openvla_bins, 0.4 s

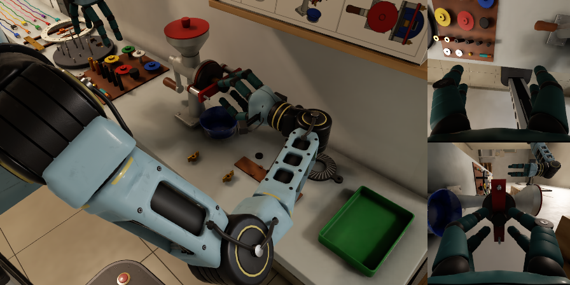R 36 -121 772, -69 -46 56, -8 -72 -69, 31, tips 19 -24 131, 19 23 131, -19 24 131, -19 -23 131. L -303 -286 877, 8 72 69, 76 40 -51, 112, tips 19 66 131, 19 -66 131, -19 -66 131, -19 66 131. Base. Camera 595, -8 -72 -69

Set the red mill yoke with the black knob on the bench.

127 127 129 128 129 129 70 128 128 128 128 128 128 128 128 128 128 128 128 128 128 128 128 128 128 255 128 128 128 128 128 128 128 128 128 128 128 128 128 128 128
